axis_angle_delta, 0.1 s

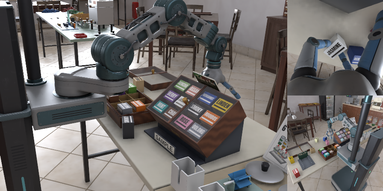R 651 -57 72, 0 0 -100, 36 93 0, 40, tips 0 -30 158, 126 0 136, 0 29 158, -126 0 136. Base. Camera -166 -1065 594, 40 84 -37, 90 -43 1

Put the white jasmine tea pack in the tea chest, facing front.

position: 0.0 0.0 0.5; gripper: 2.5; thumb: 0.0 0.7 -0.2; index: 0.0 0.0 0.0; middle: 0.0 -0.9 -0.3
base: 0.0 0.0 0.0
